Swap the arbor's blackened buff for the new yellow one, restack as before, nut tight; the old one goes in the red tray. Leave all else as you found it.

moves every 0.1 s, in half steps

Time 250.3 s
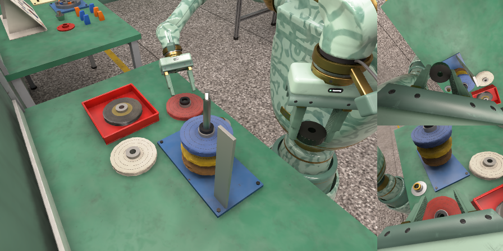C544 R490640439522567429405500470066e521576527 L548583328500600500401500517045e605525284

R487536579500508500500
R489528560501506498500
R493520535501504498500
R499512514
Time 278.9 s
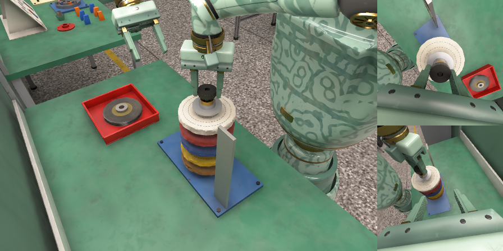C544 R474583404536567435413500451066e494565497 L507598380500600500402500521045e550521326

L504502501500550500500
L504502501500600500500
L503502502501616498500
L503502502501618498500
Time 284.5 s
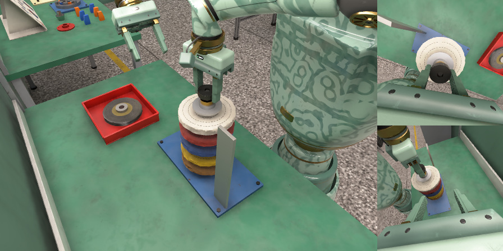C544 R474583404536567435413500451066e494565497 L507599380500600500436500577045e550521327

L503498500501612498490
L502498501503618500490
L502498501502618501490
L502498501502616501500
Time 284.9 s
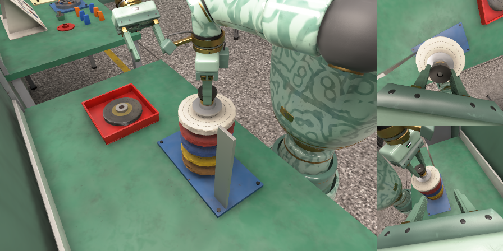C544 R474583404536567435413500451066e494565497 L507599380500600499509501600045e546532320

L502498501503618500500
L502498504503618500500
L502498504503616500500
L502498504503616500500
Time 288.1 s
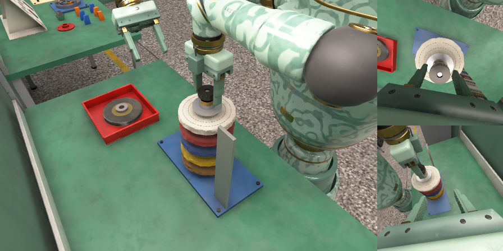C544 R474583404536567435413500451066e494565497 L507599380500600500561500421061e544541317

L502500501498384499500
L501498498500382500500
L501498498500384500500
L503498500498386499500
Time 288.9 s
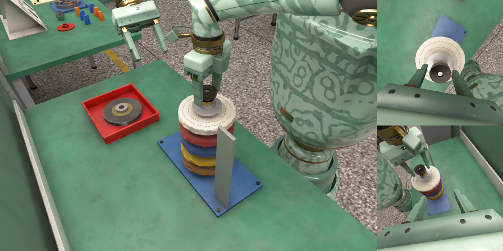C544 R474583404536567435413500451066e494565497 L507599380500600500555500584061e550520327

L502500501498382499500e501496506
L500500500500382500500e498502499
L500498500500384500500e500500500
L503498500498386499500e500500500
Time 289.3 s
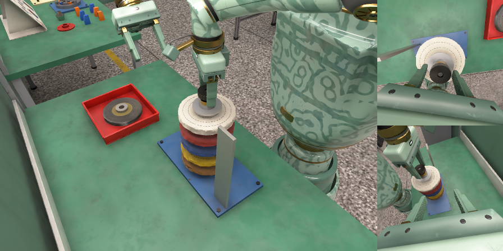C544 R474583404536567435413500451066e494565497 L507599380500600500469500595061e551519328

L503500500497382500500e498502499
L502500501499398502460e498504496
L502498501500482500460
L501498498500572500460
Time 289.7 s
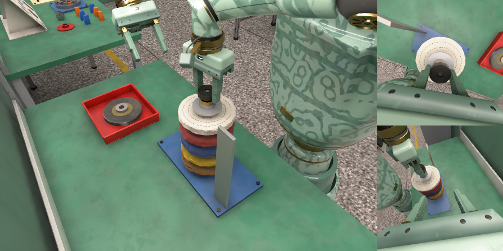C544 R474583404536567435413500451066e494565497 L507599380500600500436500577045e550521326

L501498498503612500490
L501498498503618500490
L500498500502616501490
L502498501502616501500
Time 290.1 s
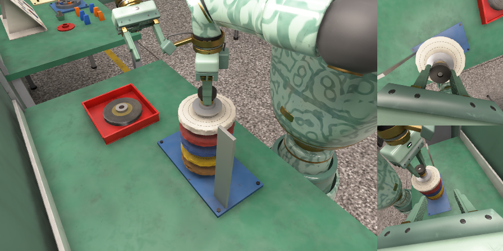C544 R474583404536567435413500451066e494565497 L507599380500600499520501598045e546532320

L502498501503616500500
L502498501503618500500
L502498501503618500500
L502496501503618500500
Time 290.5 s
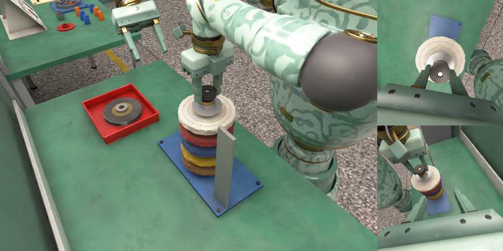C544 R474583404536567435413500451066e494565497 L507599379500600499589501545045e543543317

L502496504503616500500e489560491
L502496504504616498500
L502496504504618498500
L503496502501616498500
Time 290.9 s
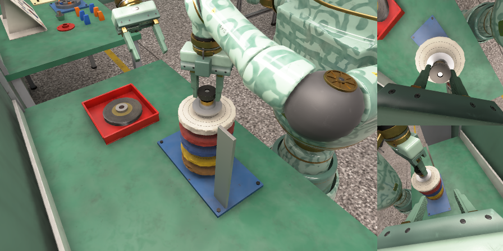C544 R474583404536567435413500451066e494565497 L507599379500600500591500458045e541555316

L503496502500616500500
L505496504501616498500e493550509
L505496504501618498500
L503496502503618500500e498520506
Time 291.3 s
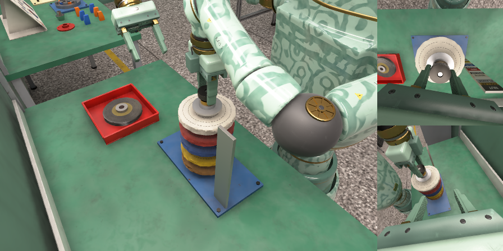C544 R474583404536567435413500451066e494565497 L507600380500600499535499406045e539566319

L503496502502618501500e501504498
L504496501502616501500e500502500
L504496501503616500500e501498498
L504496501501616498500e501496498
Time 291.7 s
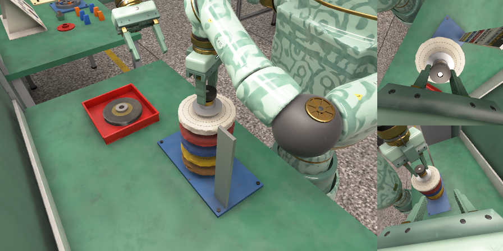C544 R474583404536567435413500451066e494565497 L507600380500600500449499414045e539566319

L504496501501618498500e500500500
L504496501501610498500e501496496
L503496500501568498500
L503496500501524498500
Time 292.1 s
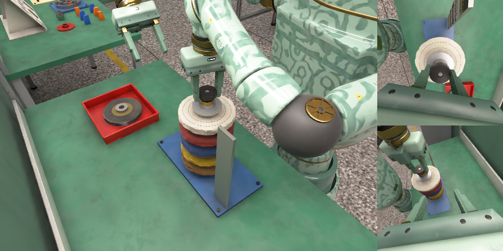C544 R474583404536567435413500451066e494565497 L507600380499600500404499473045e539566319

hold
hold
L503496500501448498515
L503496500501398498500
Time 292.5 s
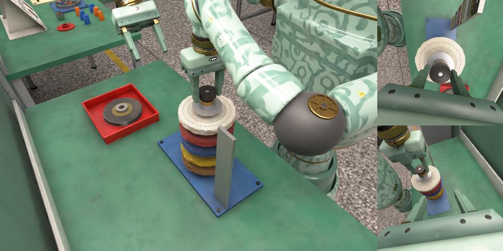C544 R474583404536567435413500451066e494565497 L507600380500600500414500449060e539565318

L504496498500382497500
L503498500498384499500
L502500501500384500500
L500500500500384500500
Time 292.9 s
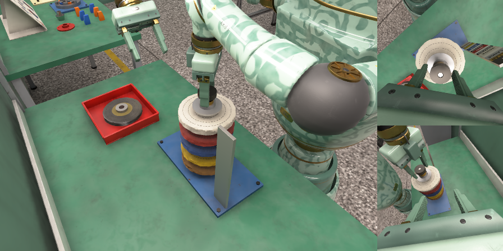C544 R474583404536567435413500451066e494565497 L507599380500600500486500401060e541553317

L501498498500384500500
L503498500500384500500
L502498501500384500500
L502498501498382499500
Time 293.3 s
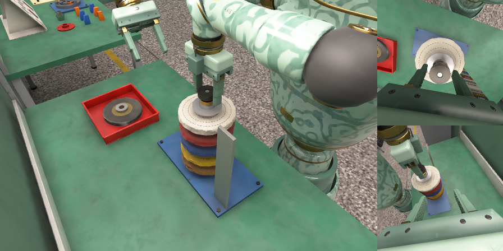C544 R474583404536567435413500451066e494565497 L507599380500600500569500428060e544541317

L503498500498382499500
L501500498500384500500
L501500498500386500500
L500498500498384499500
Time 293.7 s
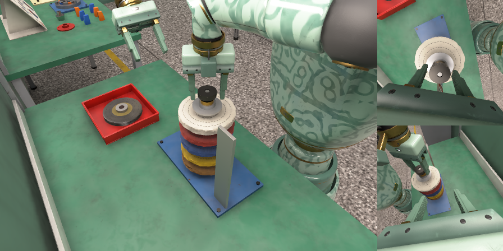C544 R474583404536567435413500451066e494565497 L507599380500600500600500509060e547531321

L502498501498384499500
L502498501500384500500
L503498500500384500500
L501498498498384499500e509476517
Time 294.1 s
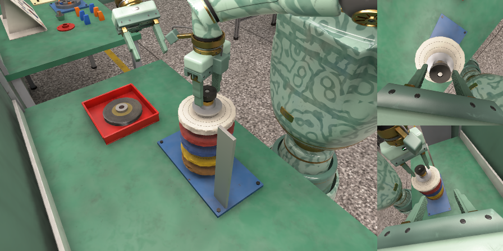C544 R474583404536567435413500451066e494565497 L507599380500600500555500584060e550520327

L500500500498384499500e499498504
L500500500499382502500e500500500
L501498498499382502500e502498501
L503498500498386499500e500500500
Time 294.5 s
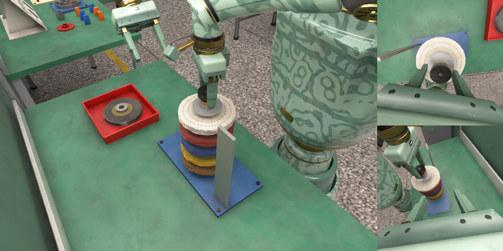C544 R474583404536567435413500451066e494565497 L507599380500600500469500595060e551519328

L502498501500384500500e500500500
L502500501500398500460e498504496
L503500500500484500460
L500498500500572500460
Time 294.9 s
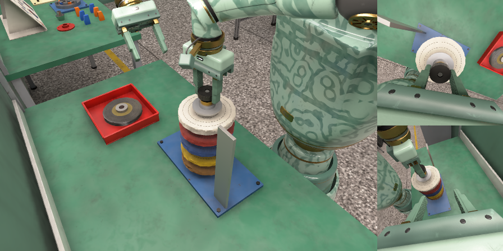C544 R474583404536567435413500451066e494565497 L507599380500600500436500577045e550521326

L501498498500612500490
L501498498502618501490
L503498500503618500490
L502498501503616500500
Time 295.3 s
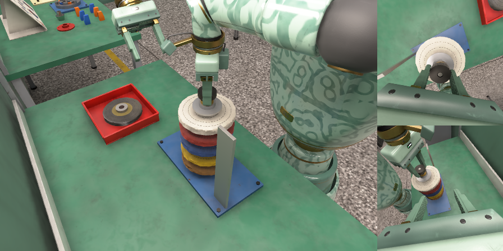C544 R474583404536567435413500451066e494565497 L507599380500600499520501598045e546532320

L502498501503618500500
L502498501503618500500
L502498501503616500500
L502498501503616500500e487558490
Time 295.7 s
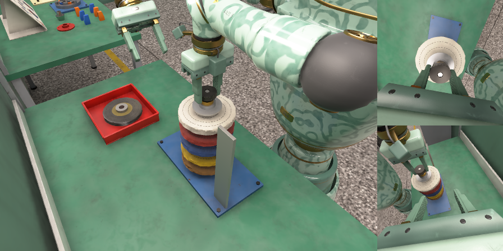C544 R474583404536567435413500451066e494565497 L507600380499600499589501545045e543543317

L502498501503616500500
L503496502501616498500
L503496502501618498500
L503496502501618498500e491554505
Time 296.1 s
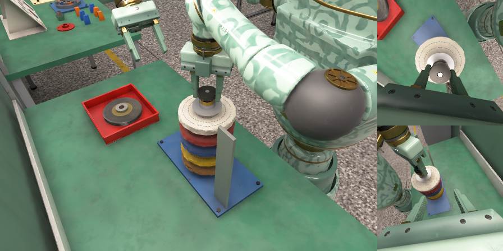C544 R474583404536567435413500451066e494565497 L507600380499600500595501469045e541555316

L503496502501616498500
L503496502501616498500
L503496502500618500500
L503496502502618501500e497528508
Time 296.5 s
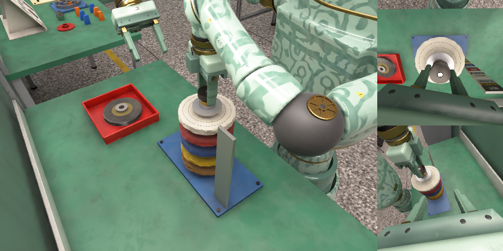C544 R474583404536567435413500451066e494565497 L507600380500600500523500403045e539565318

L503496502502618501500e499510502
L504496501503616500500e501498498
L504496501503616500500e501496498
L504496501501616498500e500500500
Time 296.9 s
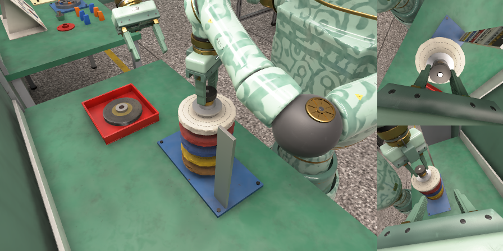C544 R474583404536567435413500451066e494565497 L507600380500600500448499415045e539566319

L503496500501616498500e500500500
L503496500501608498500e501496498
L503496500501566498500
L503496500501524498500
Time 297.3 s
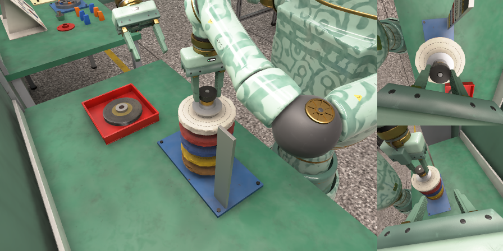C544 R474583404536567435413500451066e494565497 L507600380500600500404499472045e539567319

hold
hold
L503496500501450498516
L503496500501400498500
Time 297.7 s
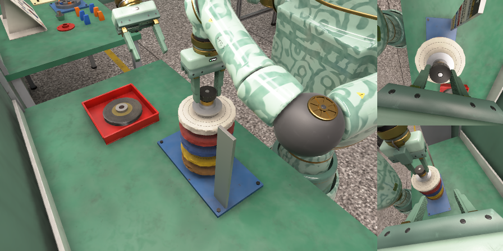C544 R474583404536567435413500451066e494565497 L507600380500600500414500449060e539565318

L504496498500384497500
L503498500498382499500
L500500500500384500500
L500500500500384500500
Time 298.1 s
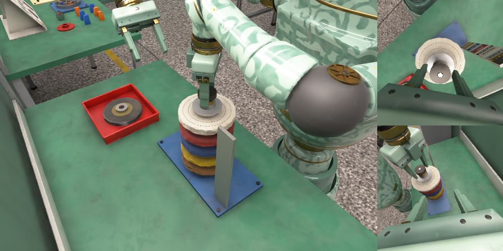C544 R474583404536567435413500451066e494565497 L507600380500600500486500401061e541553316

L503498500498384499500
L503498500498382499500
L502498501500384500500
L500498500500382500500
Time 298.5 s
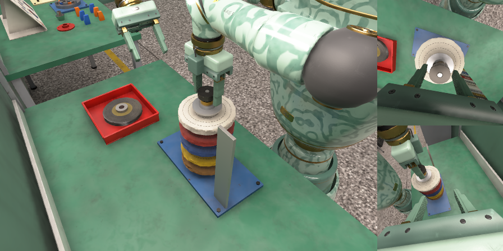C544 R474583404536567435413500451066e494565497 L507600380500600500561500421061e544542317

L501500498498384499500
L503500500498384499500
L502498501500384500500
L502498501499384502500
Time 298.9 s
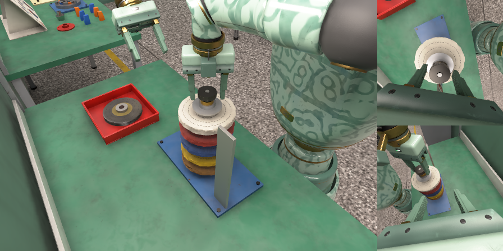C544 R474583404536567435413500451066e494565497 L507600380500600500600500509061e546531320

L501498498498384499500e519446528
L501498498498382499500
L502498501500384500500e516460528
L502498501500384500500e507482513
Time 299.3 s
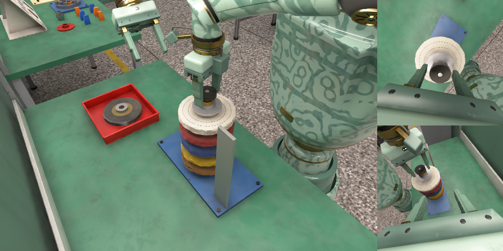C544 R474583404536567435413500451066e494565496 L507600380500600500554500584061e550520327

L501500498498384499500e500498503
L501500498498384499500e500498503
L502498501499384502500e499500502
L502498501499384502500e500502497
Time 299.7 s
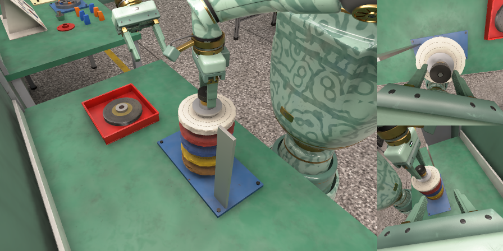C544 R474583404536567435413500451066e494565497 L507600380500600500479500598061e550520328

L501500498500384500500e500500500
L501500498500400500460e498504496
L502498501500482500460
L502498501500572500460
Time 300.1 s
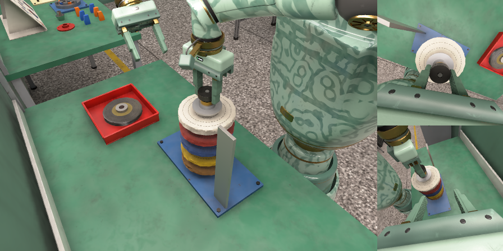C544 R474583404536567435413500451066e494565497 L507600380500600500436500577045e550521326

L503498500500612500490
L503498500501618498490
L503498500501618498490
L503498500503618500500
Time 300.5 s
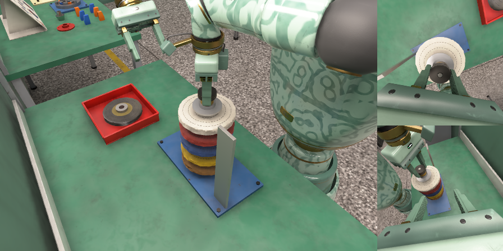C544 R474583404536567435413500451066e494565497 L507600380500600499520501598045e546532320

L503498500503616500500
L503498500503618500500
L503498500503616500500
L503498500503616500500
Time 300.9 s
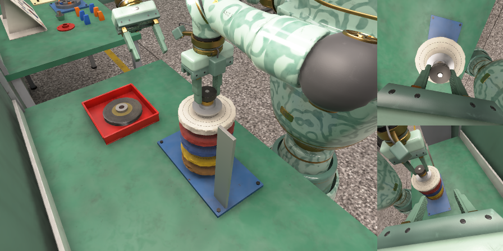C544 R474583404536567435413500451066e494565497 L507600380499600499584501555045e543543317

L503498500503618500500e489560491
L503498500501618498500
L503498500501616498500
L503496500501616498500
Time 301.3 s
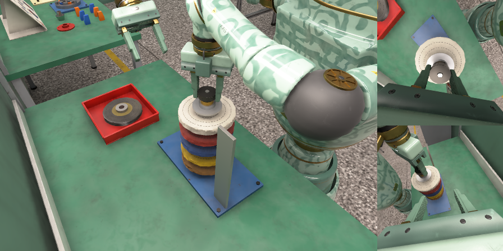C544 R474583404536567435413500451066e494565497 L507600380499600499591501458045e541555316

L503496500501618498500e492552507
L503496500501616498500
L503496500501616498500
L502496501501616498500e497524508
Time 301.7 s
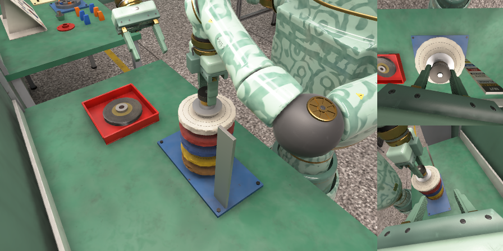C544 R474583404536567435413500451066e494565497 L507600380500600500535500406045e539566318

L502496501501618498500e499506504
L503496500501618498500e500498500
L503496500501616498500e501496498
L503496500501616498500e501498498
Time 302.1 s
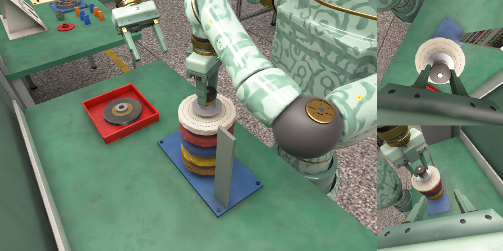C544 R474583404536567435413500451066e494565497 L507600380500600499439499420045e539567319

L503496500501620498500e500498500
L503496500501610498500e500494497
L503496500501570498500
L503498500500500500500e500500500
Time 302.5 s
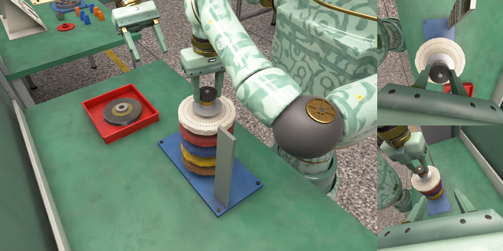C544 R474583404536567435413500451066e494565497 L507600380500600500405500469045e539566318

hold
hold
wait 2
L502500501500498500500
L502500501500514500500
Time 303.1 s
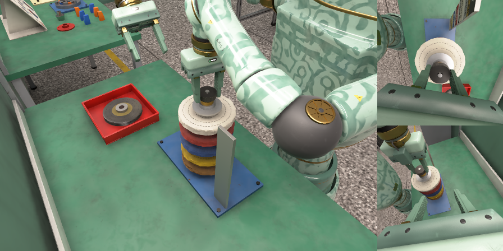C544 R474583404536567435413500451066e494565497 L507600380500600500407499464045e539567319

L502500501500534500500e500504500
L502500501500548500500
L502498501500548500500
L503498500500532500500
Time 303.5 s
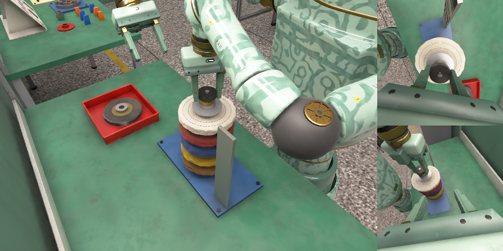C544 R474583404536567435413500451066e494565497 L507600380500600500401500489046e539568319

hold
L502500501500506500500
hold
L502498501500504500521
